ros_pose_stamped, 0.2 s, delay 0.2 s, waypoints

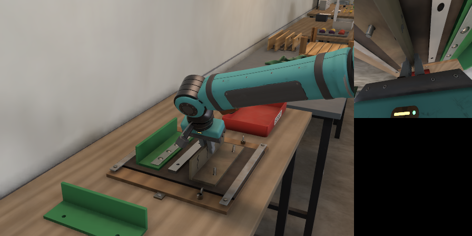R 602 -131 901, 6 -49 -87, 99 11 0, 9. Camera 149 714 1402, 51 -76 -39, -83 -56 1
pose: {position: {x: 0.6024, y: -0.1313, z: 0.9014}, orientation: {x: 0.645, y: 0.720, z: -0.170, w: 0.191}}
gripper: {position: 0.0087}

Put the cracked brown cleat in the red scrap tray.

pose: {position: {x: 0.6024, y: -0.1312, z: 0.9292}, orientation: {x: 0.643, y: 0.723, z: -0.171, w: 0.186}}
gripper: {position: 0.0002}
